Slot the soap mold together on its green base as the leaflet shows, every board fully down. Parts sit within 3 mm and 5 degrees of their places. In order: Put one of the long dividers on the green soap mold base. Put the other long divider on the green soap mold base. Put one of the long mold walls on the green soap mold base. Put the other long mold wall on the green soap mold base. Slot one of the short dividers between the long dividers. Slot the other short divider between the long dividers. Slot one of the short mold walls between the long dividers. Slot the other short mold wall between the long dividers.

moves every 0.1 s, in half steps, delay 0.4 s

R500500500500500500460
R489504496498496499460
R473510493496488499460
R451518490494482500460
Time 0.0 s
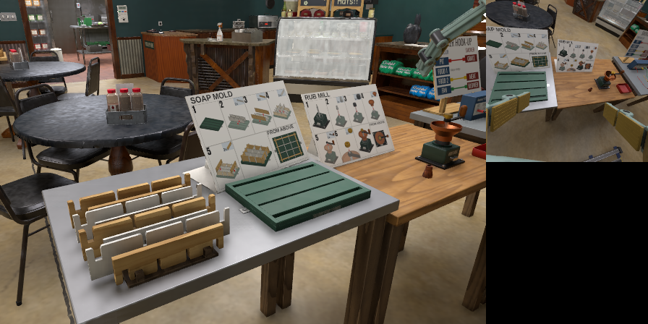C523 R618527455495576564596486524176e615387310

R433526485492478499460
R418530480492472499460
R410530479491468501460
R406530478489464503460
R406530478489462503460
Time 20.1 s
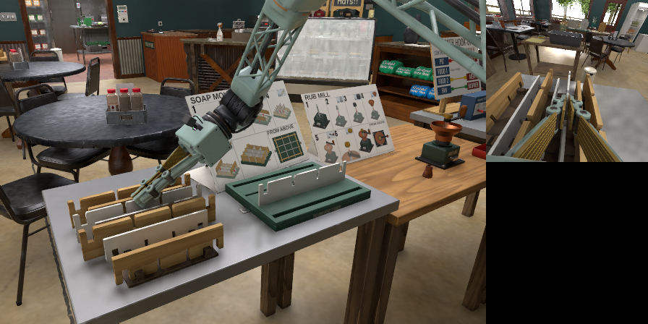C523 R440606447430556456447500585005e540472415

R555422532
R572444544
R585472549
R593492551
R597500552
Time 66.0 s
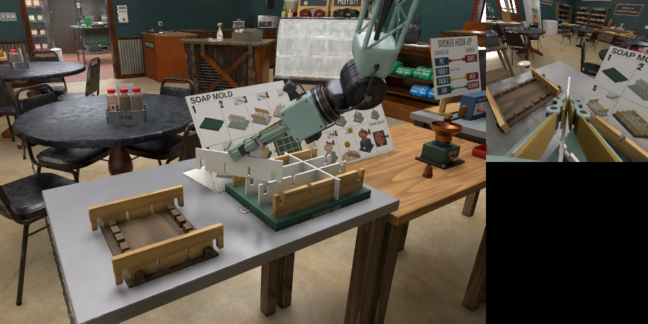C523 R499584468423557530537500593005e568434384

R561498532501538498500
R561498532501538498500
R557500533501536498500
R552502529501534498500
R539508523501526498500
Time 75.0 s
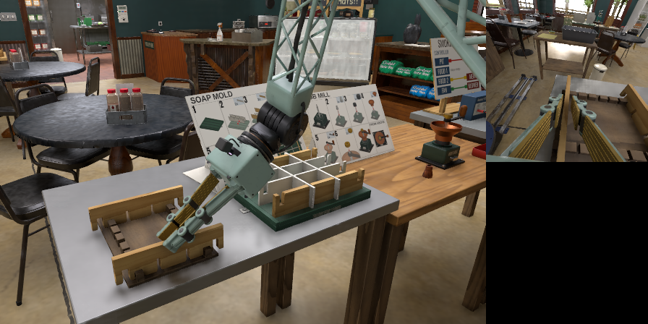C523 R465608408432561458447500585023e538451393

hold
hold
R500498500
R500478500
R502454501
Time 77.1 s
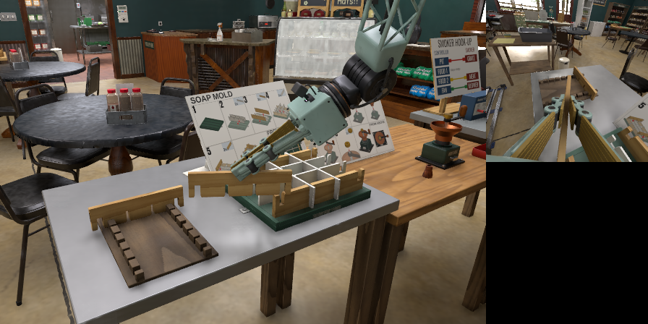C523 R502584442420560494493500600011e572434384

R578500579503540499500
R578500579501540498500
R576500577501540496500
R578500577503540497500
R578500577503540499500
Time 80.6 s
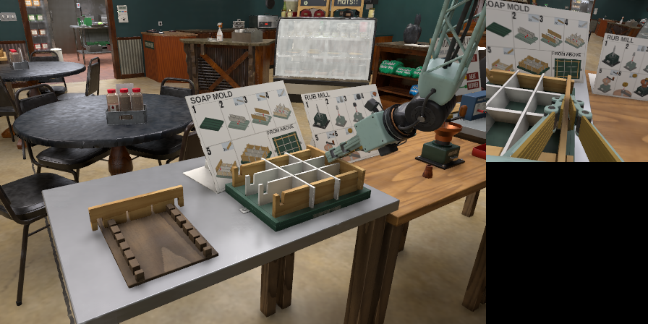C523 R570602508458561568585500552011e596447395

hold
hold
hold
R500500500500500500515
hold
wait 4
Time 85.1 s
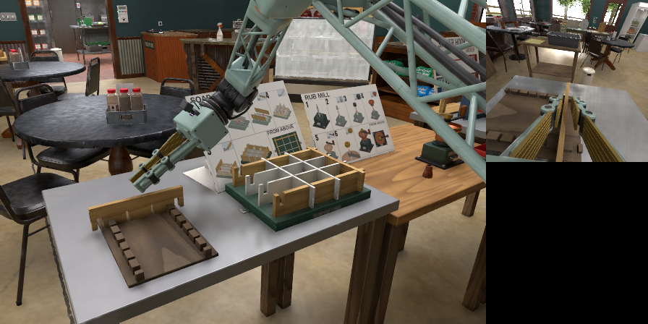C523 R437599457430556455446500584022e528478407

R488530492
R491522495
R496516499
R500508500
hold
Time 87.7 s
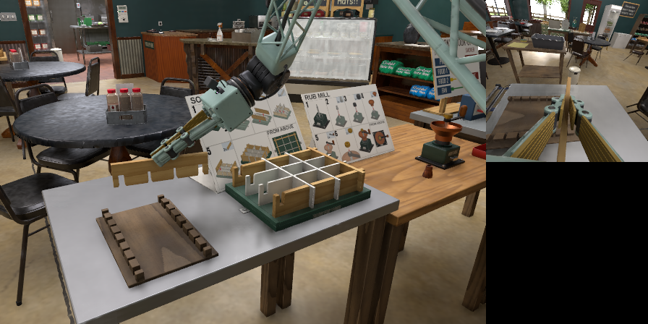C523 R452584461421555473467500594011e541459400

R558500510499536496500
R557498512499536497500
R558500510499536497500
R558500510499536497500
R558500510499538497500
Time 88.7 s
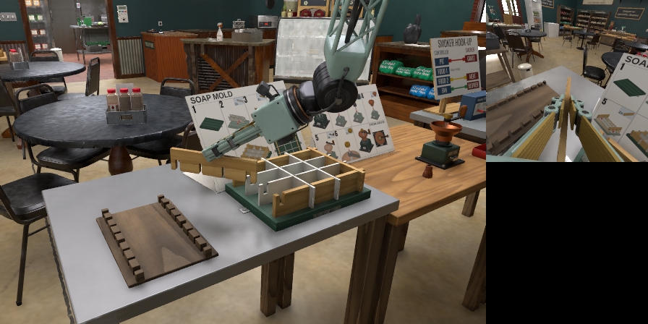C523 R483584467422555530536501593011e558435384

R555498511499538497500
R553500511499538497500
R549502509501536498500
R537506508501530498500
R525510508501520496500
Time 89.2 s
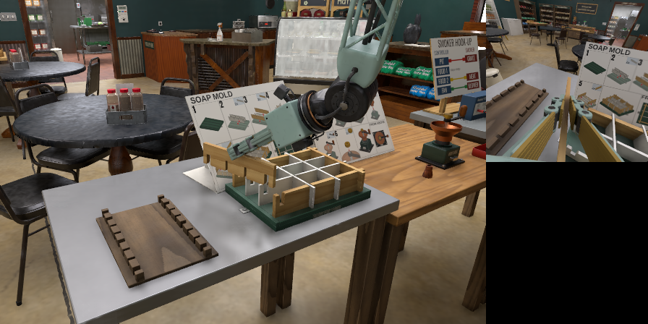C523 R499584469437555554566501575011e560429378

R511508506501510498500
hold
hold
R497498501501500498500
hold
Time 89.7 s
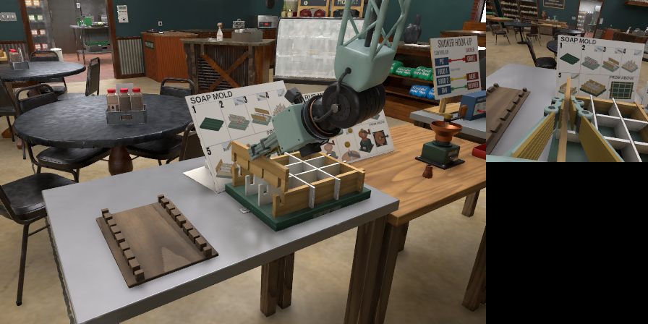C523 R511586471454556569584501555011e557427375

R500504500
R500510500
R497518501502502501500
R497524501
R498530499
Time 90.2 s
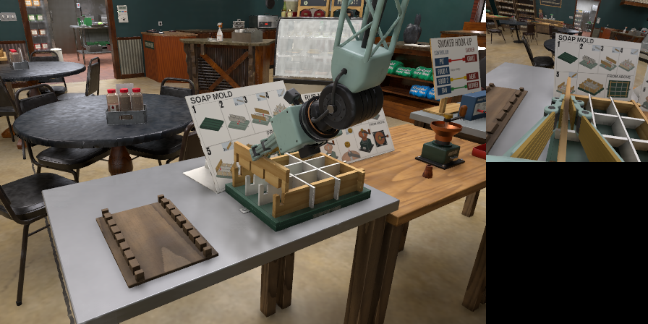C523 R511586472456556570585500553011e556427375

R500532500
R500530500
R500528500
R501526498
R501526498
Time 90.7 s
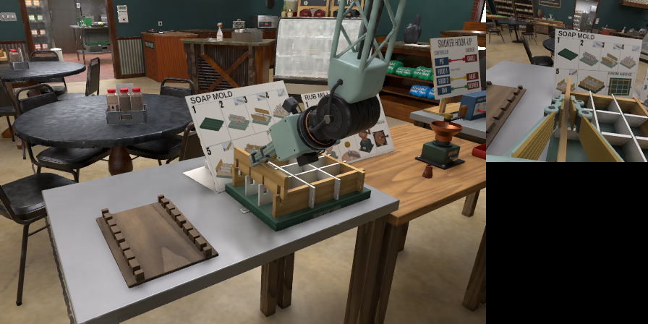C523 R511591472456556571585500553011e554431379

R500526500
R500524500
R500520500
R500516500
R500510500
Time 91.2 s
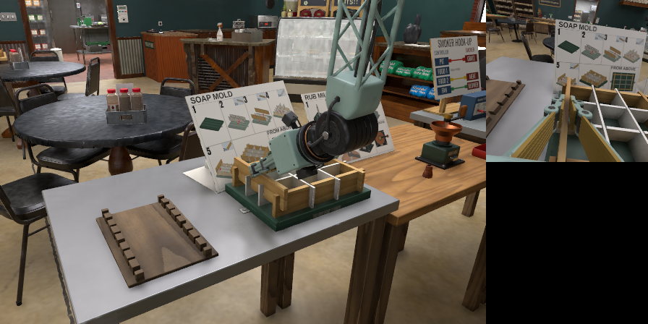C523 R511599471456556571585500553011e553437385

R500504500
hold
hold
R500500500
hold
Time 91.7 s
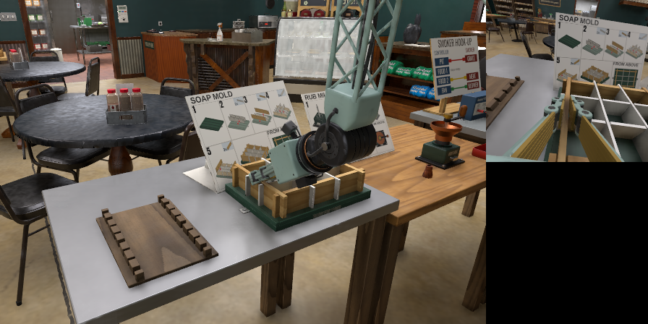C523 R511604471456555571585500553011e553441389

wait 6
R500500500500500500515
hold
hold
hold
hold
R500490500
R500474500500500500524
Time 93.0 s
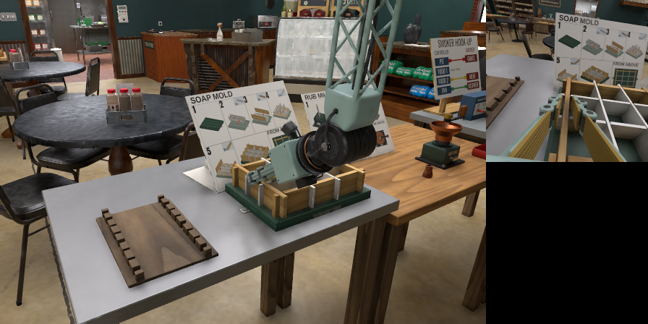C523 R511604471456555571585500553026e553441389

R503452497
R507432490
R518426470
R532434445
R542446434
R548452429
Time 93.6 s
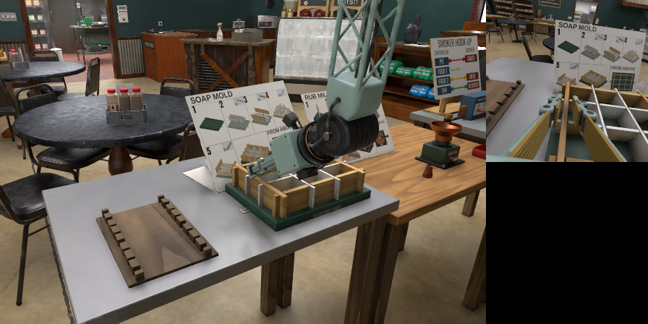C523 R512596471456555571585500552030e554437385

R546456429
R543458432
R537466445
R525476460
R515488480
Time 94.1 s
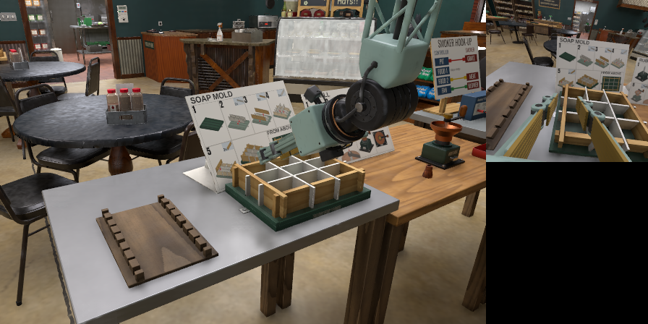C523 R521580455457555571585499552050e561420368

hold
hold
hold
hold
hold
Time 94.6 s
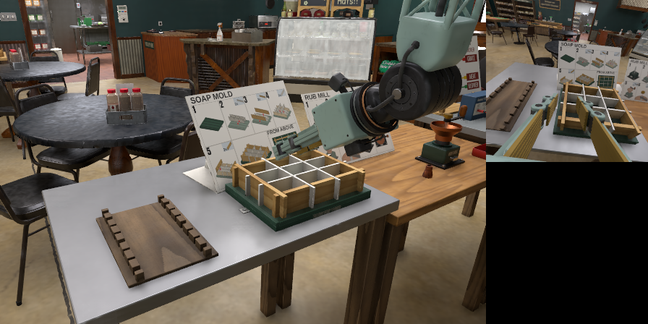C523 R528573444457555571585500552050e568412356

hold
hold
hold
hold
hold
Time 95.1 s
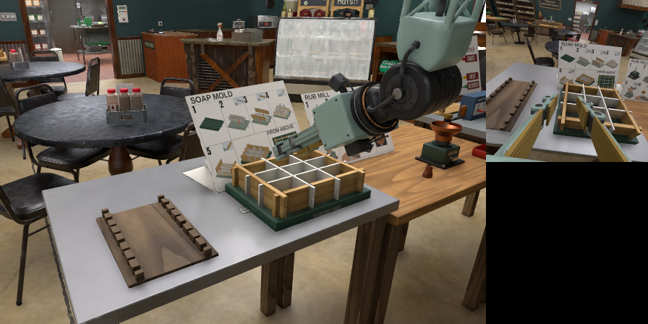C523 R528573444456555571585500553050e568412356

hold
hold
hold
hold
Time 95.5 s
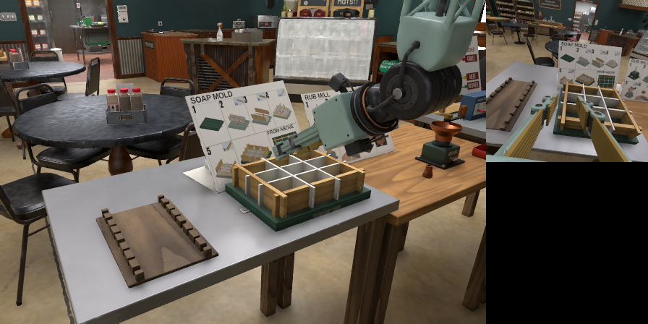C523 R528573444456555571585500553050e568412356

hold
hold
hold
hold
hold
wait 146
done
